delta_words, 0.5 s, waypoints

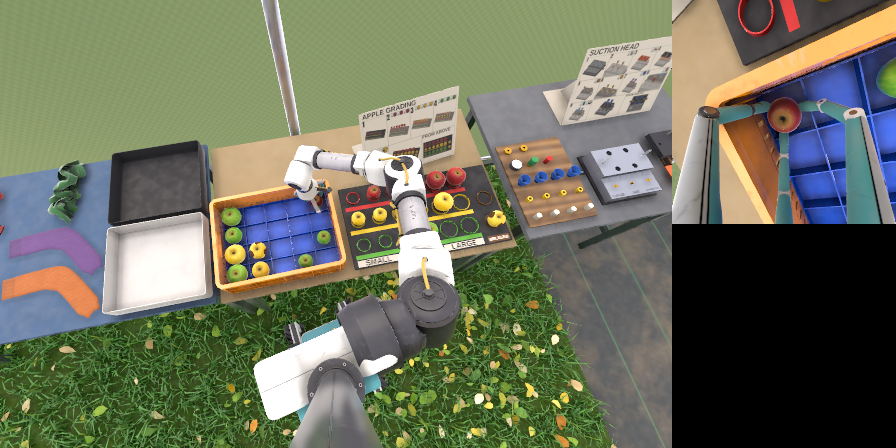R -85 1206 565, 13 98 16, -62 21 -76, 48, tips 0 -30 198, 26 16 199, -26 15 199. Base. Camera 1253, 0 93 36, 100 0 0

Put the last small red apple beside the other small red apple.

R up 42 away 1 close 15t500526493i466479486m533481487 B500500500
